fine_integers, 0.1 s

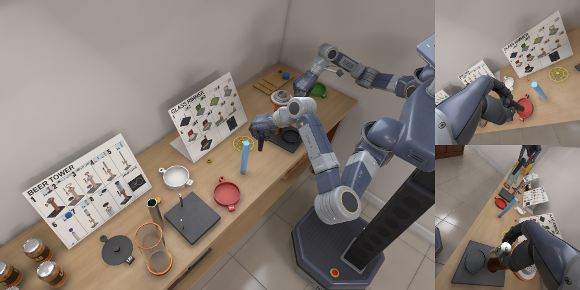R 480 -12 276, 2 2 -100, 13 99 3, 24, tips 15 25 124, 24 64 125, 7 65 125, -10 43 56, -22 42 51. L 417 380 380, 0 0 -100, -97 -25 0, 15, tips 16 -31 124, 23 -61 125, 7 -61 125, -10 -43 56, -22 -42 51. Base. Camera 14 1026 1196, 46 -47 -76, -71 -70 0
47999,-1153,27601,2042,31162,405,2425,1531,2521,12449,2389,6420,12529,721,6471,12550,-1027,4274,5618,-2223,4216,5123,41662,38037,38000,24854,-19205,27,1504,1592,-3124,12412,2316,-6125,12500,674,-6131,12477,-996,-4324,5573,-2184,-4169,5074,0,0,0

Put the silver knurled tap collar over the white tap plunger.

47998,-1146,27404,2040,31195,344,906,1782,4736,11842,2196,5274,12170,594,5398,12137,-1060,4220,5592,-2185,4221,5121,41644,38023,38020,24853,-19205,10,60,1939,-6333,11005,2061,-4490,11880,555,-4526,11718,-1027,-4267,5596,-2142,-4157,5099,0,-1,1
